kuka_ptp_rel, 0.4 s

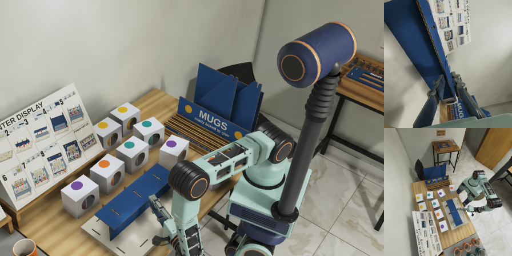R joints -63 78 8 110 -80 96 -80, 367 166 79, 82 -57 -1, 1 -1 100, 22. Torso joints 443. Base. Camera -107 1189 1388, 26 -72 -64, -91 -40 9

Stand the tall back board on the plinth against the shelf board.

PTP_REL {A1 7.92, A2 -9.77, A3 6.09, A4 -0.61, A5 7.82, A6 -7.22, A7 -0.62}
